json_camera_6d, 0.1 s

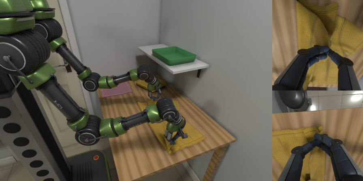R 183 258 729, -4 86 51, -93 15 -33, 0, tips 0 1 142, 12 -1 145, -12 -1 145. L 120 65 1000, 3 85 53, 94 -20 26, 0, tips 0 26 148, 12 19 134, -12 18 135. Base. Camera 1457, -3 -85 -52
{"right": {"position": [0.183, 0.258, 0.729], "rotation": [0.364, 0.483, -0.796, -0.931, 0.153, -0.332], "gripper": 0.000, "thumb": [0.000, 0.001, 0.142], "index": [0.012, -0.001, 0.145], "middle": [-0.012, -0.001, 0.145]}, "left": {"position": [0.120, 0.065, 1.000], "rotation": [-0.328, -0.491, 0.807, 0.944, -0.198, 0.263], "gripper": 0.000, "thumb": [0.000, 0.026, 0.148], "index": [0.012, 0.019, 0.134], "middle": [-0.012, 0.018, 0.135]}, "base": [0.000, 0.000, 0.000]}

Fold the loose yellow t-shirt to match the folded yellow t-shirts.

{"right": {"position": [0.179, 0.255, 0.726], "rotation": [0.364, 0.484, -0.796, -0.931, 0.169, -0.323], "gripper": 0.000, "thumb": [0.000, 0.031, 0.118], "index": [0.012, -0.027, 0.126], "middle": [-0.012, -0.027, 0.127]}, "left": {"position": [0.107, 0.055, 0.990], "rotation": [-0.327, -0.491, 0.807, 0.944, -0.198, 0.263], "gripper": 0.000, "thumb": [0.000, 0.016, 0.145], "index": [0.012, 0.026, 0.127], "middle": [-0.012, 0.028, 0.126]}, "base": [0.000, 0.000, 0.000]}
